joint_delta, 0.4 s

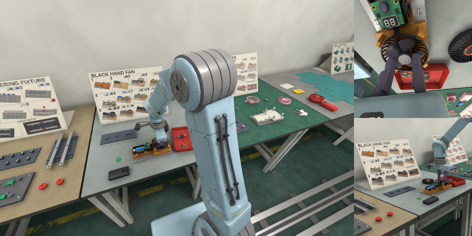R joints -14 20 0 118 -13 50 91, 469 98 64, 0 0 -100, 100 0 0, 31. Torso joints 389. Base. Camera 20 158 584, 71 -24 -66, -32 -95 0

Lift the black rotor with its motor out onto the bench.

R499499500504501497502500 B500500500
